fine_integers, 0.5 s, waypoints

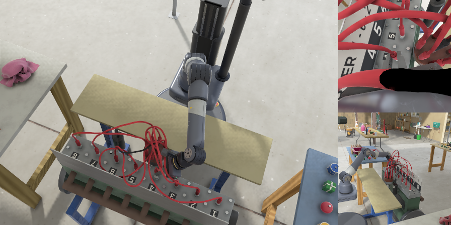R 685 52 124, 27 -58 -77, -90 -43 0, 16. Base. Camera 1100 217 1419, -47 -15 -87, -37 93 4
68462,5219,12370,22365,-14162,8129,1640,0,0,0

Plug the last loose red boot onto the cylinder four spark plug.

68650,5167,12370,22342,-14154,8116,45,-10,11,0
